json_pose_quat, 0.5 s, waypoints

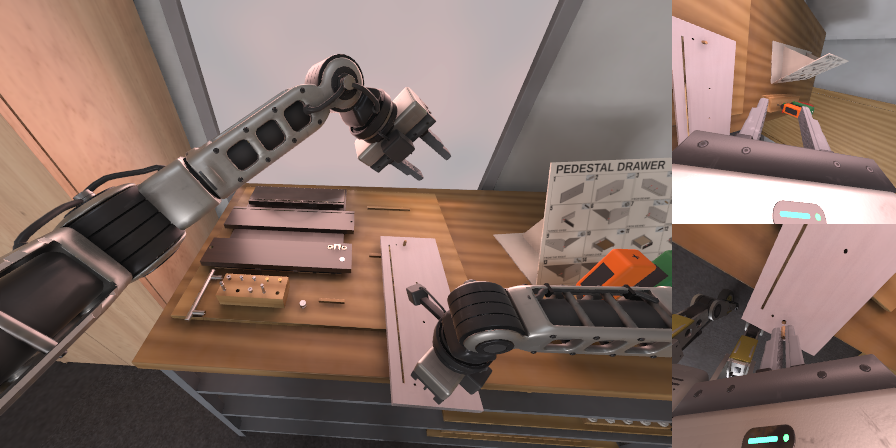R 258 -184 72, 4 -1 -100, 57 -82 3, 6. L 503 -206 330, 10 -79 -61, -15 -61 78, 44. Base. Camera 124 -8 541, 75 -8 -66, -10 -99 0
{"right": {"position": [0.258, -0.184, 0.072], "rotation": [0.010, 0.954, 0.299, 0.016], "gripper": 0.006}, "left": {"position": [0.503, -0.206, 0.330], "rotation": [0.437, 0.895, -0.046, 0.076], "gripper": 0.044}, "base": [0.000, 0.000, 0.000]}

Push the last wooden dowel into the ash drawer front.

{"right": {"gripper": 0.000}, "left": {"position": [0.507, -0.203, 0.191], "rotation": [0.266, 0.909, -0.198, 0.253]}}
